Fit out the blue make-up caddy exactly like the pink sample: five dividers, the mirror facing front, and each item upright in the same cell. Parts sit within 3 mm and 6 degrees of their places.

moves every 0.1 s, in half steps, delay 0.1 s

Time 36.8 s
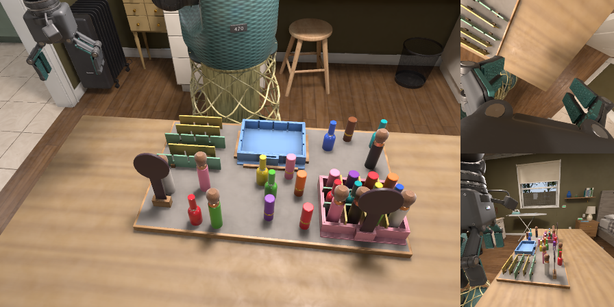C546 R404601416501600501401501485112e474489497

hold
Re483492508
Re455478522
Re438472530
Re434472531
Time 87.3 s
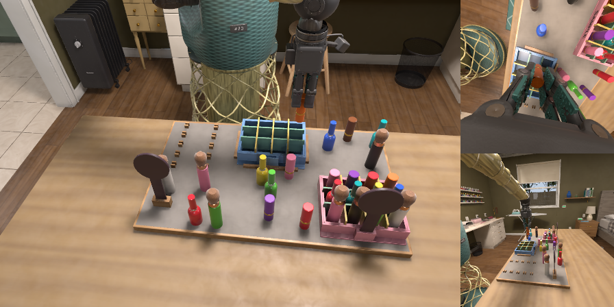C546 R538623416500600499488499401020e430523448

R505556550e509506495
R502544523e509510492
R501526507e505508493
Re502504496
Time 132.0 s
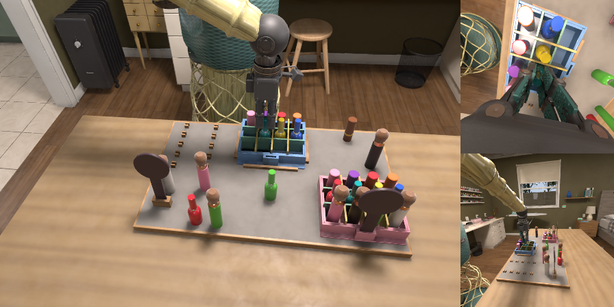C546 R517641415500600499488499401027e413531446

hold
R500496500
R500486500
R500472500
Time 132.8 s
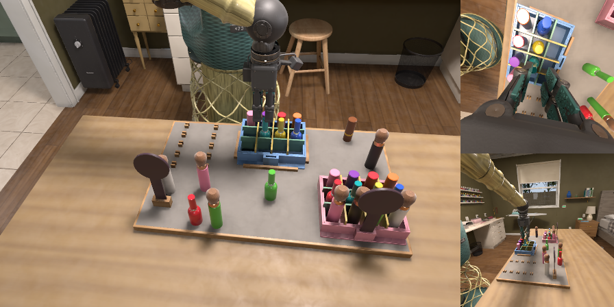C546 R513628409500600499488499401027e407529449

R433466409
R432476405e462526497
R431484404e466530493
R429490402e473528492
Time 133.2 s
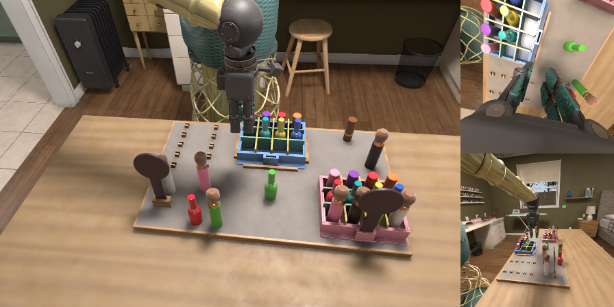C546 R498622388501600500488500401027e398534449

R431494404e482526489
R429500402e488530487
R431510401e492534483
R433520406e498536480
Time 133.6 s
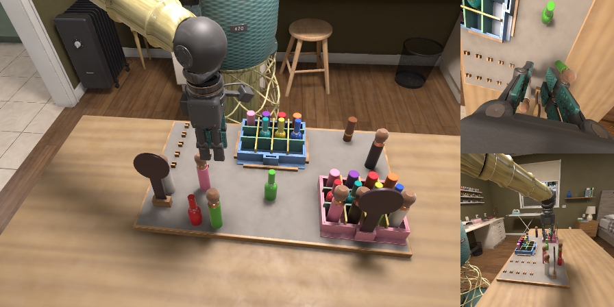C546 R482622367501600500488500401027e395541446

R447538424499500501500e502536479
R463552447e502536479
R483548472e502526485
R496536493e500516492
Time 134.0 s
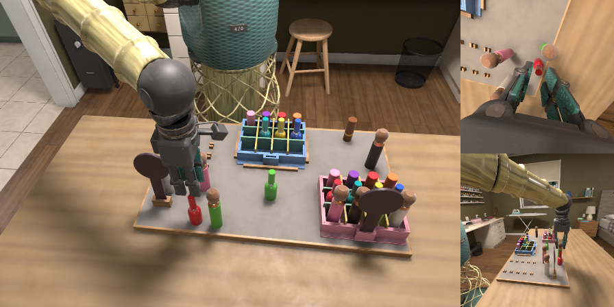C546 R473631354500600501488501401027e395547443

R501518501
hold
hold
R501506501
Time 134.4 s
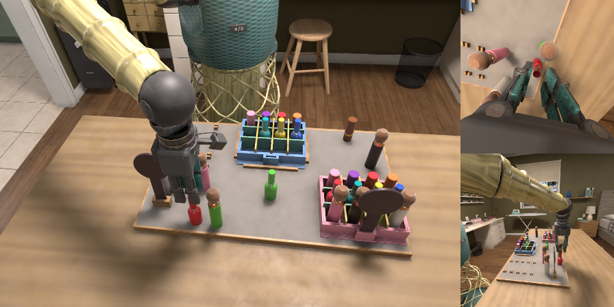C546 R473634354500600500488500401026e395549442

R501516501500502500500
R503528500
R503532500
R500528500
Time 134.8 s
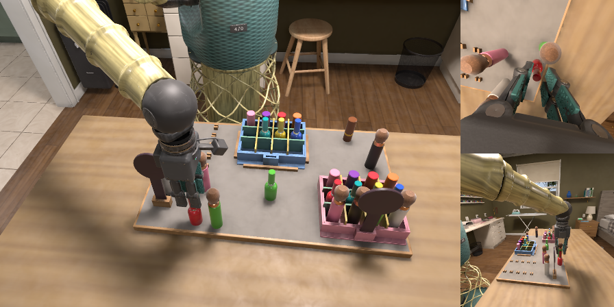C546 R473639354500600500487500401027e395550441

R500518500
R501508501
R501502501
hold
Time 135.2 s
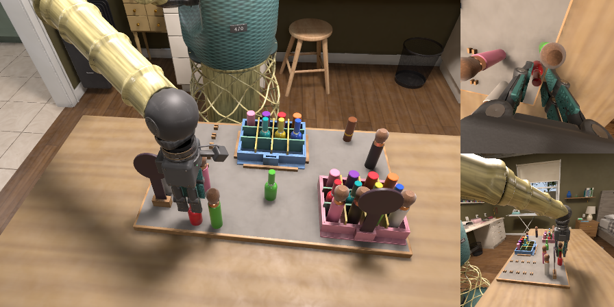C546 R473642354500600500487500401026e395552440

hold
R500500500500500500482
hold
hold
hold
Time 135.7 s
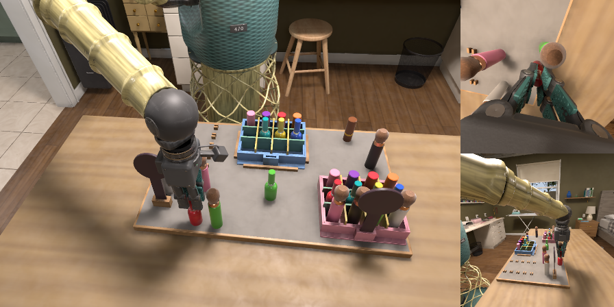C546 R473642354500600500487500401011e395552440

R501492501
R501478501
R503456503e498486507
R504432504e498476513
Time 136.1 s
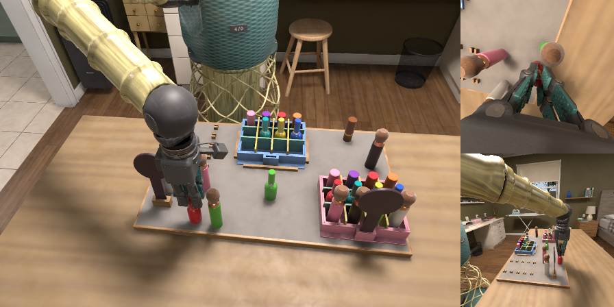C546 R473639354500600500487500401011e395551441

R507412513e498464518
R513398523e499456523
R524398541e499450528
R533410559e499450531
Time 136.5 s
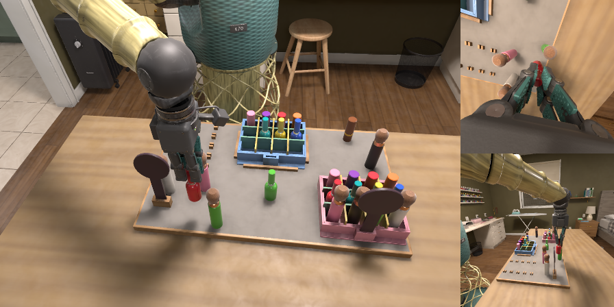C546 R475620358500600500487500401011e394543445

R543432577e496454531
R551460591e494460529
R554488600e496466525
R555510602e499474520
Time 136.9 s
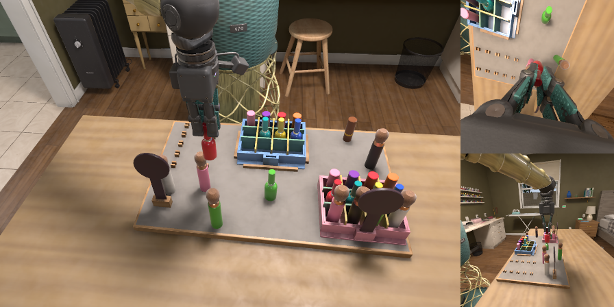C546 R486607379500600499487499401011e393531453

R554522600e504480513
R555530599e508484509
R555536599e514484506
R554542597e520486501
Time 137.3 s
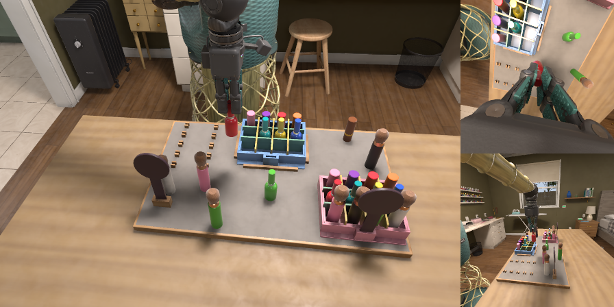C546 R498613401500600499487499401011e395526456

R547550587e523492495
R537558567e523500490
R524556544e519508485
R512542519e510510488
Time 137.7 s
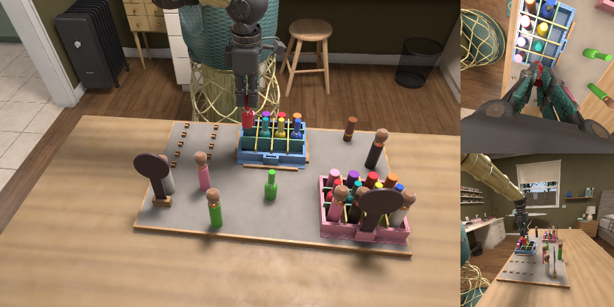C546 R505623415500600499487499401011e399525455

R503524506e503510492
hold
R500500500500498500500
hold
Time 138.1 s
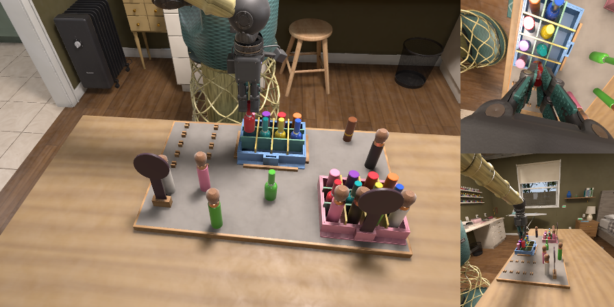C546 R506628416500600500488500401011e400527453

hold
R501512501
R501528501499502499500
R500546500
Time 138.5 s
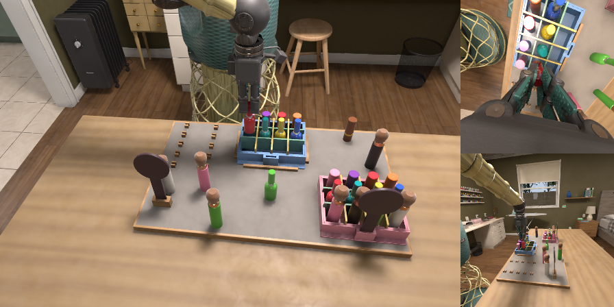C546 R506631416500600499487499401011e401527453

R500556500e507522480
R500546500
R500528500
R500512503
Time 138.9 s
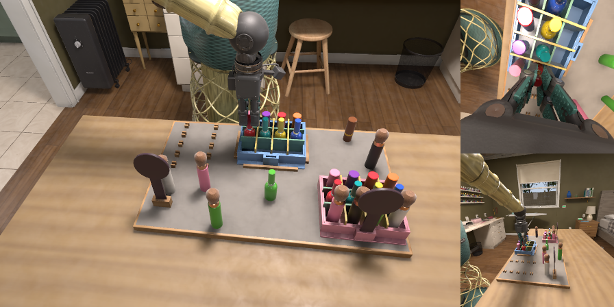C546 R506640416501600499487499401011e402531450

hold
hold
hold
R501502501500500500516
hold
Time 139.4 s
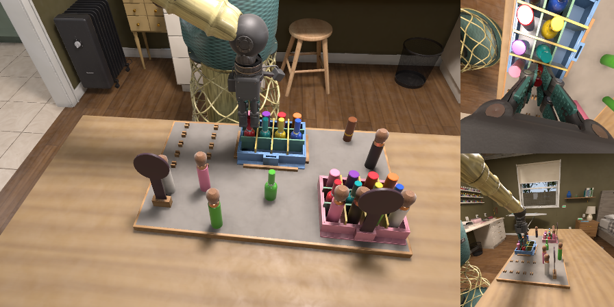C546 R506641417501600499487499401012e402531449

hold
hold
R500492500
R500480500
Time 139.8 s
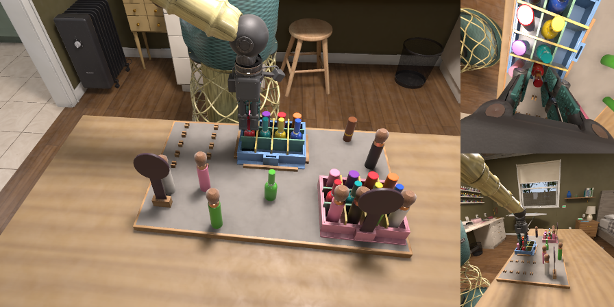C546 R506641417501600499487499401027e403531449

R499464496
R498448489e487490512
R490442468
R480448440
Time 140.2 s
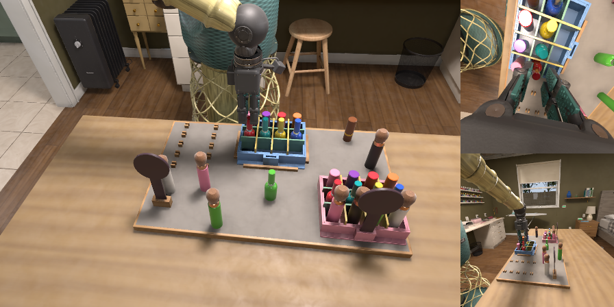C546 R506632415501600499487499401027e400528452

R473456414e487512498
R469466401e492522488
R466478395e499524484
R465482394e505524482
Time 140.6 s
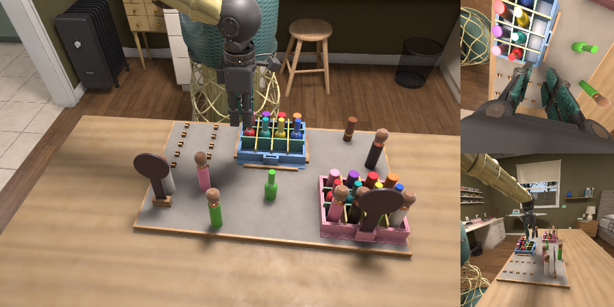C546 R500624398501600499487500401027e398531451

R465486394e509526478
R465488394499500501500e515526475
R465494394e520528474
R468500394499500501500e528530472
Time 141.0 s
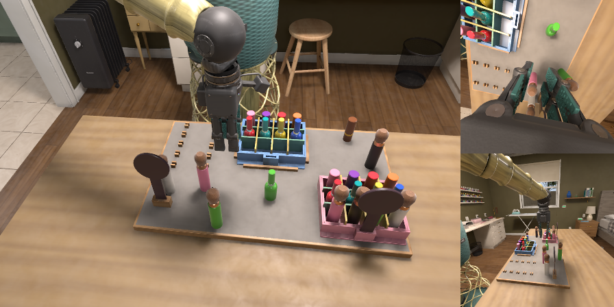C546 R492620375501600500487500401027e399537447

R472510407e528532472
R478520428499500501500e521530475
R486524456
R494526481
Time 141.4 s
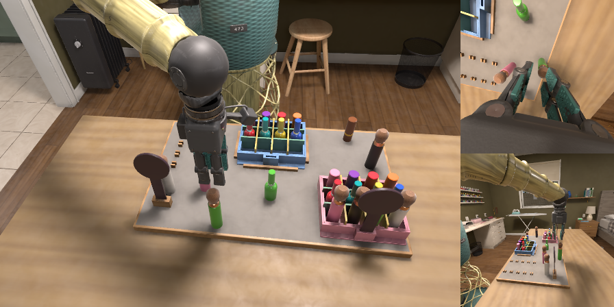C546 R486622354500600501487501401027e405544440

R499520496
R501510501
hold
hold
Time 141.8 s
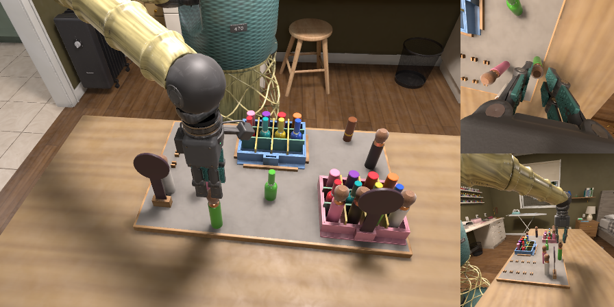C546 R485626352500600500487500401027e405546439

hold
R500508500500500500513
R500518500
R500532500
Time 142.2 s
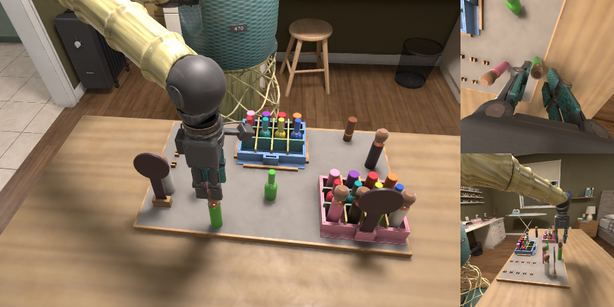C546 R485627352500600500487500401040e405546439

R501540501
R501534501
R500520500e497514494
R500508500500498500500
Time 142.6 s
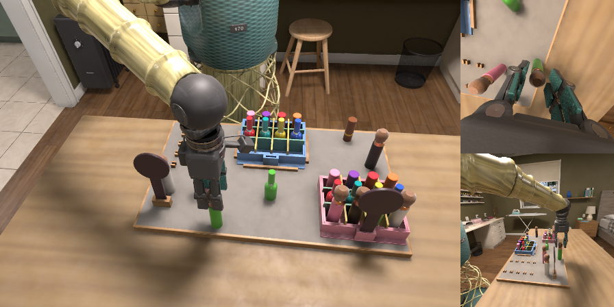C546 R485635352500600500487500401040e406549438

R500504500
hold
hold
R501498501500500500483
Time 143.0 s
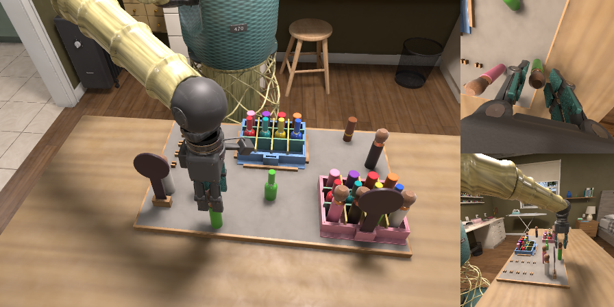C546 R485636352500600500488500401040e405550437

hold
hold
hold
R500498500
R501488501500500500496
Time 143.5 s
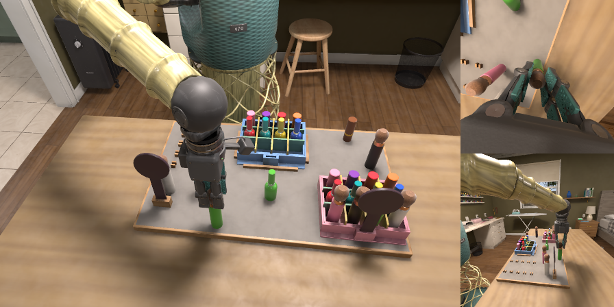C546 R485635352500600500488500401026e405550437

R507474507
R523462528
R539456548
R555454569e506462519
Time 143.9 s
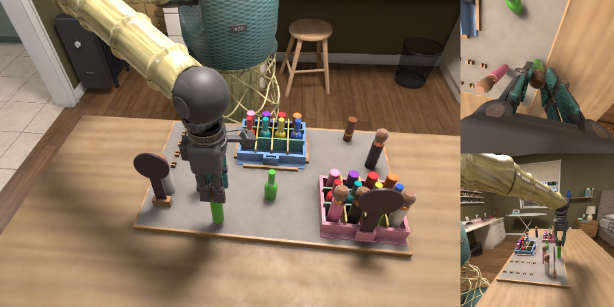C546 R488630356500600500488500401026e406544440

R564460582e509462519
R568466587e515460519
R573470588e521460516
R573474588e523464514
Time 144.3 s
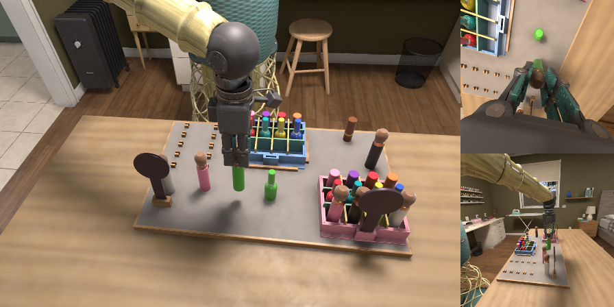C546 R500622371500600499488499401026e408538443

R573476588e528466515
R571482589e532468514
R568488587e533470513
R558500572e531480507
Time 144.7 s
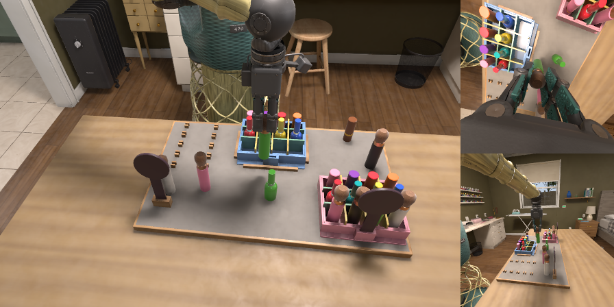C546 R518617393500600500488500401026e416528448

R544512554e525490501
R526522531e516500496
R509524510e507506493
R501516501500502500500e500506494
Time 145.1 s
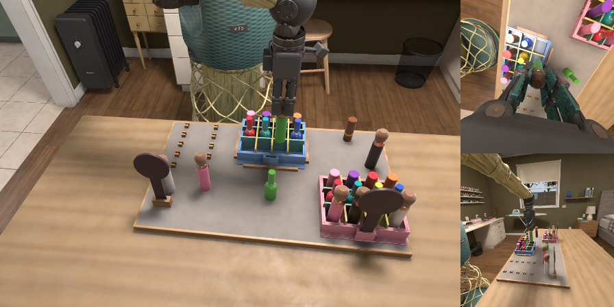C546 R526620404500600500488500401026e420527447

hold
R500498500500500500500
hold
R500502500
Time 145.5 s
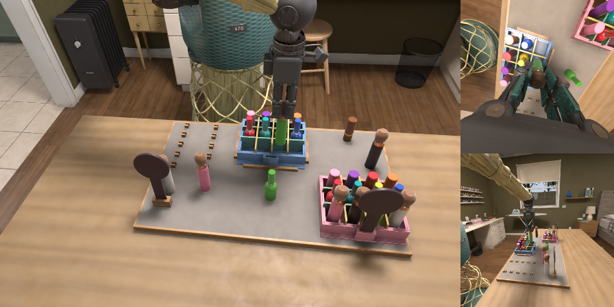C546 R526621404500600500487500401026e420527447

R500512500
R500526500
R500544500
R500556500
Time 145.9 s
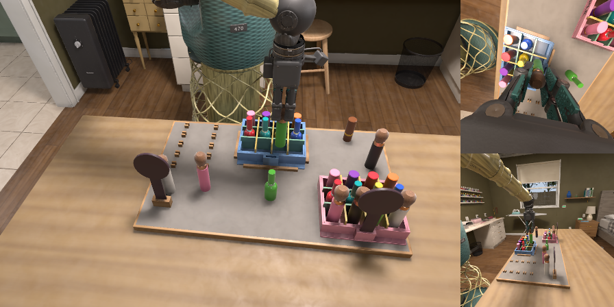C546 R526625403500600500487500401026e421529446

R500546500e501522486
R501528501e498518489
R500512503e499506496
hold
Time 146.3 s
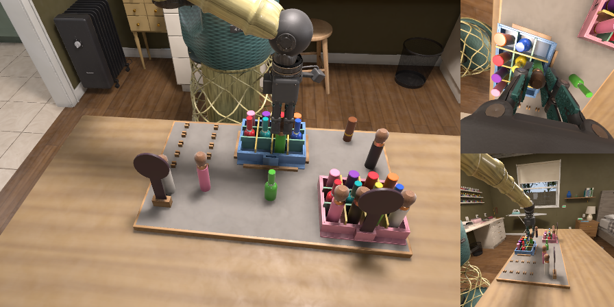C546 R526634403500600500487500401026e421532443

hold
R500502500
R500502500501500499514
hold
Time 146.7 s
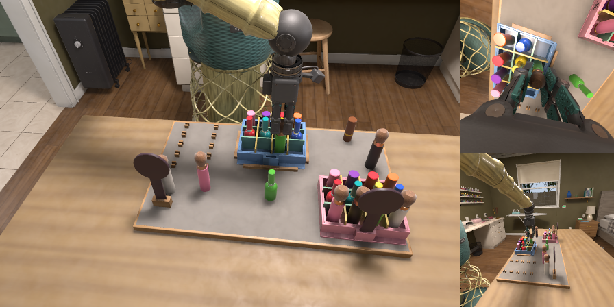C546 R526634403500600500487500401026e421532443

hold
hold
R500498500
R500486500
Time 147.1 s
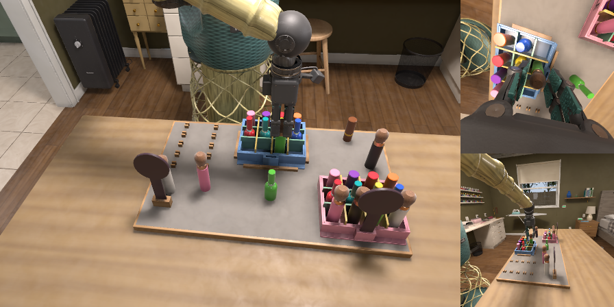C546 R526634403501600500487500401040e421532443

R500472500
R497452500500498500500
R489438497500492500500
R468436489500478500500e461492514
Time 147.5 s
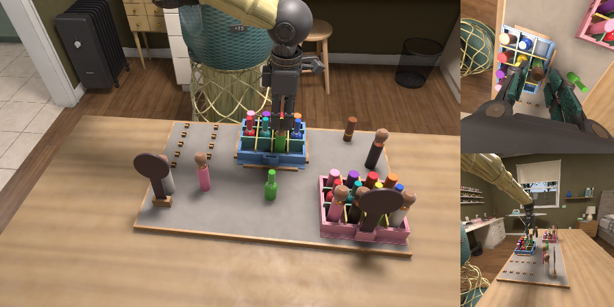C546 R524625403501600500490500401040e418528446

R443446479501464501500e442508510
R419462468501450501500e422522509
R404472463500438500500e410532509
R395482463500432500500e408538509
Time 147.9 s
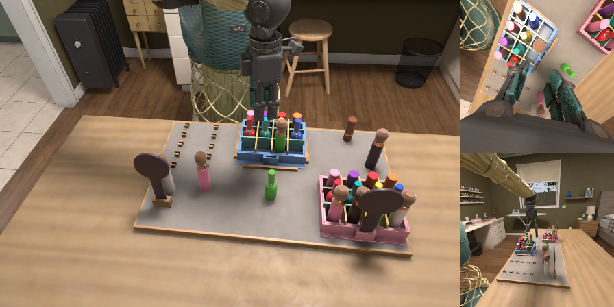C546 R508615397501600500526500404040e402533448

R393490463499432501500e412542510
R396498460499434501500e419544512
R396502460500432503500e424542515
R395504463500432503500e428542517
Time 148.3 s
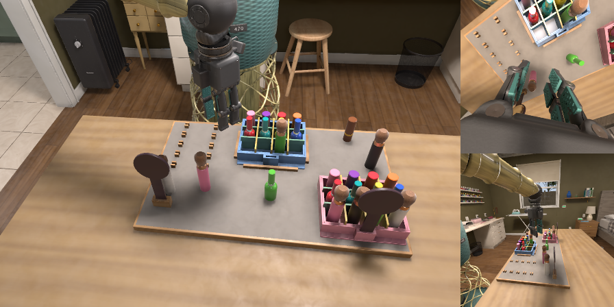C546 R484614388500600500571500430040e383542451

R395508463500434500500e433542518
R398516463500436500500e438542519
R405524465499438501500e444544516
R425534471499452501500e458540511
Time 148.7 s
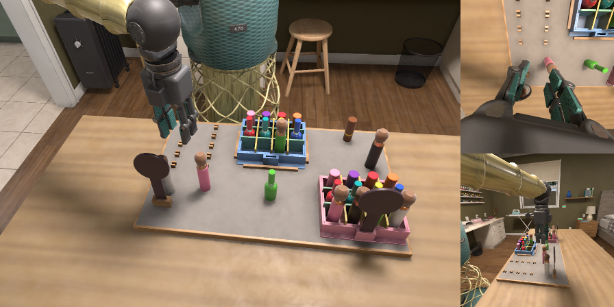C546 R462617379501600500596499472040e368552455

R450538481500468503500e473530506
R476536492500482503500
R494530497
R501516501
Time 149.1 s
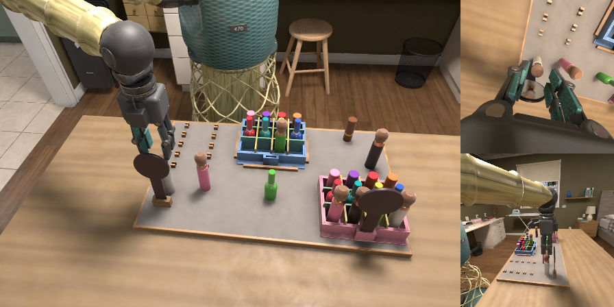C546 R454625376500600500599500487040e365557456

R501504501500500500500
hold
hold
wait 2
R504498502
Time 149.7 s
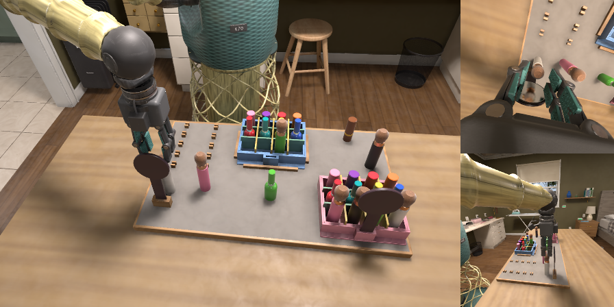C546 R454626376500600500599500487040e364557456

hold
hold
hold
R500508500
R501518501
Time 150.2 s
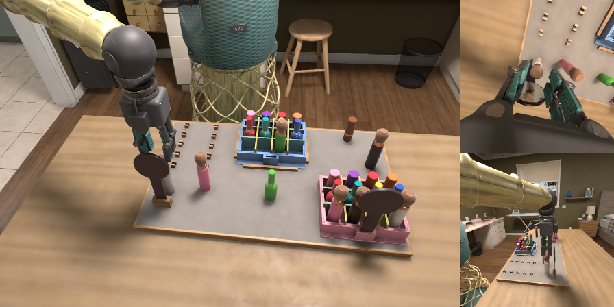C546 R455626377500600500599500487040e365557455

R501532501
R500540500
R500534500
R500522500e494516497
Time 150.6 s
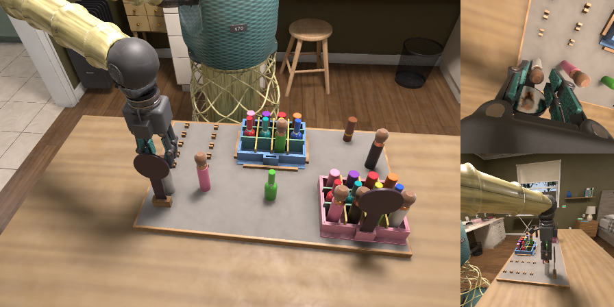C546 R455632377500600500599500487040e365559455

R501510501e496512498
hold
hold
hold
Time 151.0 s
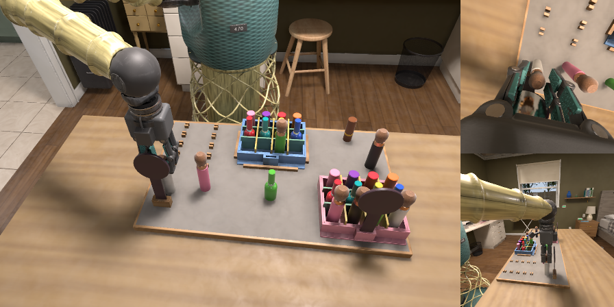C546 R455635377500600500599500487040e364561454

R500498500500500500483
hold
hold
R501500501
R501498501
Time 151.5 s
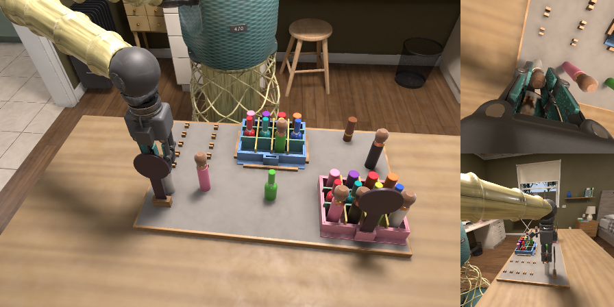C546 R454635377500600500599500487026e364561454

R501486501
R503470500
R503442500
R504416502e504470510
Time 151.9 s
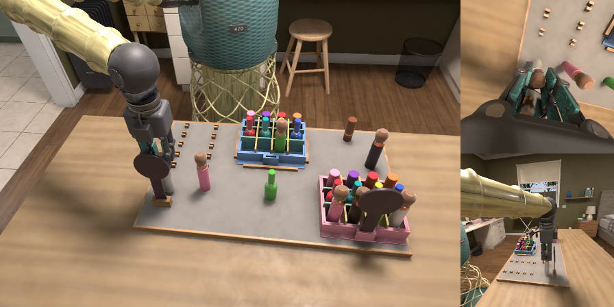C546 R455632377500600500599500487026e364560455

R510394505500504500500e508464512
R518390505500508500500e517456509
R529404508500514500500e524456505
R541426512500522500500e528460501
